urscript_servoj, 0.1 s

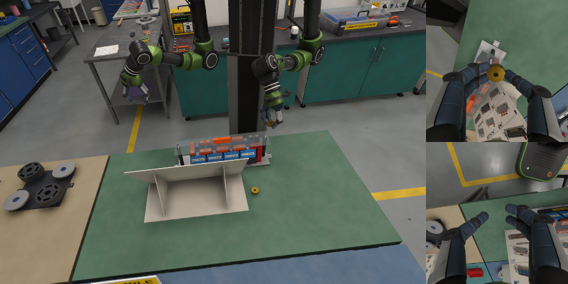R joints 34 -12 130 -23 -85 -147, 338 -444 266, 1 0 -100, -31 95 0, 29, tips 0 -23 145, 12 22 146, -12 22 146. L joints -30 -25 132 -38 -93 -113, 321 159 220, 1 0 -100, 73 69 0, 22, tips 0 20 145, 12 -19 146, -12 -20 146. Torso joints 813. Base. Camera 1120 190 859, -68 -25 -69, -28 96 -7
servoj([0.5891, -0.2009, 2.2678, -0.4067, -1.4887, -2.5586]) # right
rq_move(197) # right
set_thumb([0.000, -0.023, 0.145]) # right
set_index([0.012, 0.022, 0.146]) # right
set_middle([-0.012, 0.022, 0.146]) # right
servoj([-0.5298, -0.4277, 2.2991, -0.6676, -1.6195, -1.9761]) # left
rq_move(210) # left
set_thumb([0.000, 0.020, 0.145]) # left
set_index([0.012, -0.019, 0.146]) # left
set_middle([-0.012, -0.020, 0.146]) # left
set_torso([0.813])
set_base([0.000, 0.000, 0.0000])

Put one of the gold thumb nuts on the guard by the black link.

servoj([-0.5987, -0.4229, 2.2287, -0.6763, -1.6133, -1.8825]) # left
rq_move(241) # left
set_thumb([0.000, 0.006, 0.140]) # left
set_index([0.012, -0.008, 0.143]) # left
set_middle([-0.012, -0.007, 0.142]) # left
set_base([0.000, 0.000, -0.0003])
